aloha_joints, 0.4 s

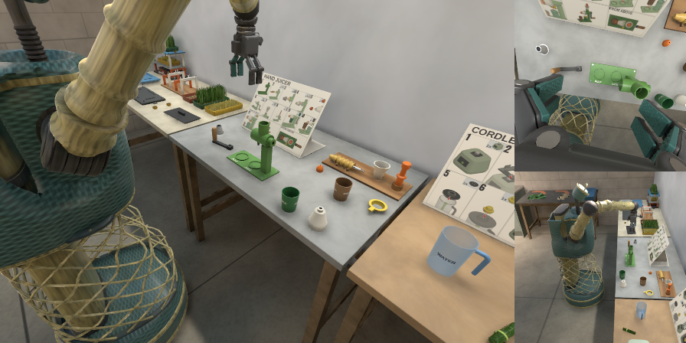R joints 151 29 46 109 -42 -74 52, 629 -94 333, 0 0 -100, 0 -100 0, 112. Torso joints 506. Base. Camera 113 -908 586, 48 67 -56, 82 -56 3
[2.634, 0.498, 0.809, 1.899, -0.730, -1.289, 0.905, 1.00, 0.506, 0.000, 0.000, 0.000]

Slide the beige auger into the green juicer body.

[2.597, 0.545, 0.794, 1.893, -0.837, -1.238, 0.738, 0.83, 0.506, 0.000, 0.000, 0.000]
